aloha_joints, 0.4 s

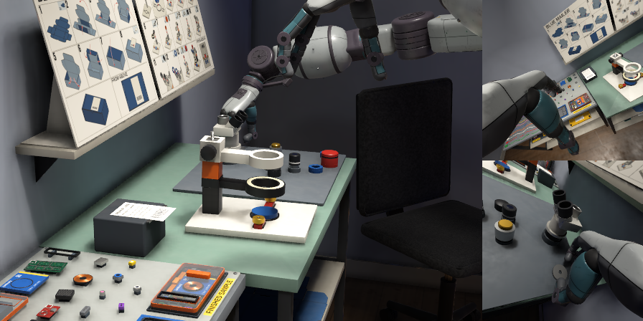R joints 107 42 -94 39 133 -59 -74, 927 -449 23, 2 3 -100, 57 82 3, 28, tips 25 24 133, 25 92 135, 8 55 93. L joints 95 87 -34 123 85 -86 35, 567 445 426, 0 0 -100, -100 0 0, 119, tips 22 14 152, 30 -130 154, 6 -130 154. Torso joints 412. Base. Camera 435 1715 662, 21 -93 -30, -98 -22 1
[1.651, 1.526, -0.594, 2.152, 1.484, -1.507, 0.608, 1.00, 0.022, 0.014, 0.152, 0.030, -0.130, 0.154, 0.006, -0.130, 0.154, 1.871, 0.729, -1.642, 0.678, 2.313, -1.031, -1.298, 0.24, 0.025, 0.024, 0.133, 0.025, 0.092, 0.135, 0.008, 0.055, 0.093, 0.412, 0.000, 0.000, 0.000]

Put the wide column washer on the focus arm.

[1.651, 1.526, -0.594, 2.153, 1.485, -1.507, 0.608, 1.00, 0.022, 0.014, 0.152, 0.030, -0.130, 0.154, 0.006, -0.130, 0.154, 1.857, 0.723, -1.628, 0.659, 2.323, -1.038, -1.315, 0.24, 0.025, 0.024, 0.134, 0.024, 0.092, 0.135, 0.008, 0.054, 0.093, 0.412, 0.000, 0.000, 0.000]
